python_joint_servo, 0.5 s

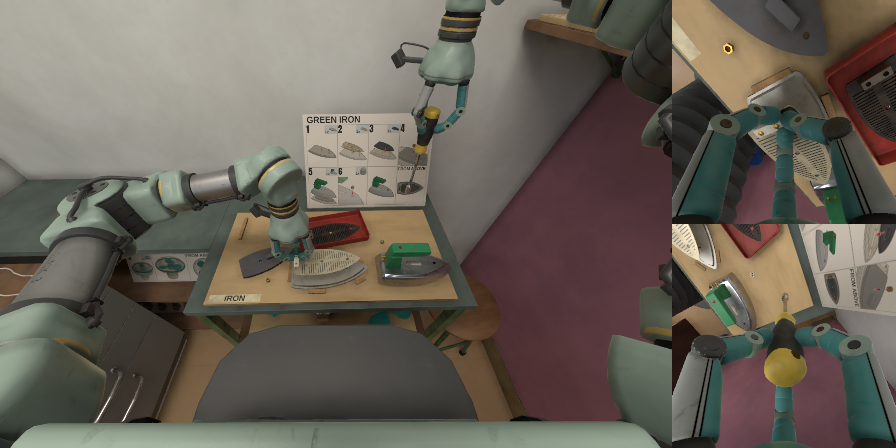R joints 124 21 -117 59 -96 117 -136, 594 -204 336, 0 0 -100, 61 -79 0, 25, tips 0 -20 144, 18 10 144, -17 10 144. L joints 79 30 -81 113 -133 117 46, 428 99 85, -6 -4 -100, 100 7 -6, 3, tips 0 5 144, 12 -6 145, -10 -5 146. Torso joints 387. Base. Camera 106 0 560, 67 0 -75, 0 -100 0
right.servo_j([2.157, 0.373, -2.048, 1.022, -1.681, 2.047, -2.371])
right.gripper.move(0.025)
right.move_thumb(0.000, -0.020, 0.144)
right.move_index(0.018, 0.010, 0.144)
right.move_middle(-0.017, 0.010, 0.144)
left.servo_j([1.380, 0.531, -1.410, 1.970, -2.326, 2.047, 0.808])
left.gripper.move(0.003)
left.move_thumb(0.000, 0.005, 0.144)
left.move_index(0.012, -0.006, 0.145)
left.move_middle(-0.010, -0.005, 0.146)
torso.move(0.387)
base.move(0.000, 0.000, 0.000)

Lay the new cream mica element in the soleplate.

right.gripper.move(0.010)
right.move_thumb(-0.001, 0.000, 0.133)
right.move_index(-0.019, -0.006, 0.115)
right.move_middle(0.021, -0.005, 0.115)
left.servo_j([1.365, 0.534, -1.408, 1.941, -2.315, 2.022, 0.771])
left.move_thumb(0.000, 0.003, 0.143)
left.move_index(-0.012, -0.002, 0.131)
left.move_middle(0.014, -0.001, 0.132)
